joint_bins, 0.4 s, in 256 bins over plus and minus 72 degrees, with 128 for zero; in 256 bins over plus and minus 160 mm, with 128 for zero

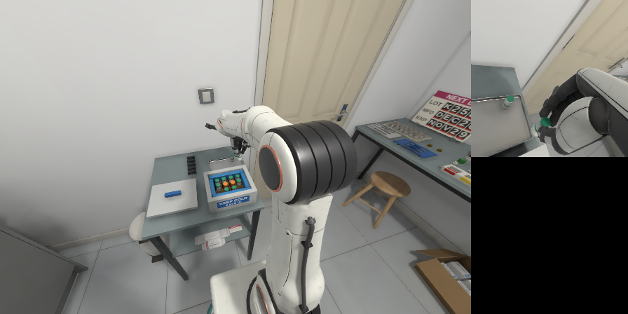R joints -3 9 107 -55 49 61, 664 -60 169, 4 -2 -100, 72 -69 5, 11, tips 21 50 176, 34 85 178, 9 80 177, -14 59 82, -31 58 74. Torso joints 494. Base. Camera 23 134 710, 73 -20 -65, -26 -97 0

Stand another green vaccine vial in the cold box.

118 108 144 119 153 142 0 128 128 128 128 128 128 128 128 128 127 129 127 128 128 128 128 128 128 128
